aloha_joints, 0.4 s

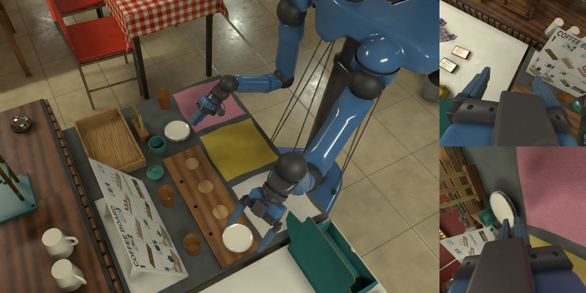R joints -3 -11 127 -2 -69 93, 513 -199 847, 74 1 -67, -67 0 -74, 14. L joints 24 51 103 4 -112 -3, 660 453 1157, 64 21 -74, 31 -95 0, 94. Torso joints 588. Base. Camera 949 785 2130, -30 -51 -81, -88 47 3
[0.413, 0.896, 1.793, 0.072, -1.959, -0.046, 1.00, -0.054, -0.193, 2.224, -0.032, -1.196, 1.618, 0.15, 0.588, 0.000, 0.000, 0.000]

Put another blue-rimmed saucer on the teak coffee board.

[0.412, 0.896, 1.792, 0.071, -1.958, -0.046, 1.00, -0.035, -0.188, 2.202, -0.021, -1.176, 1.601, 0.15, 0.588, 0.000, 0.000, 0.000]
